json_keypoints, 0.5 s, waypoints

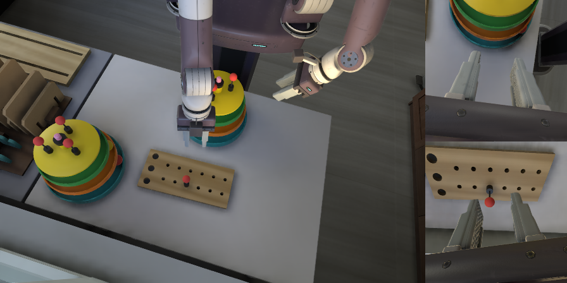R 508 -72 191, 18 4 -98, -17 99 0, 38. L 317 147 245, -8 -53 -84, -99 14 0, 40. Base. Camera 837 -24 887, -44 0 -90, -16 98 8
{"right": {"points": [485.7, -76.1, 309.3, 512.5, -100.4, 191.3, 502.7, -43.3, 191.5]}, "left": {"points": [326.9, 210.5, 346.0, 287.5, 151.3, 244.7, 347.3, 142.7, 244.5]}, "base": [0.0, 0.0, 0.000]}

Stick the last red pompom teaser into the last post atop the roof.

{"right": {"points": [567.2, -85.8, 227.8, 590.5, -111.5, 109.4, 583.2, -54.0, 109.6]}, "left": {"points": [326.8, 210.6, 346.0, 287.3, 151.3, 244.7, 347.1, 142.7, 244.5]}, "base": [0.0, -0.1, 0.000]}
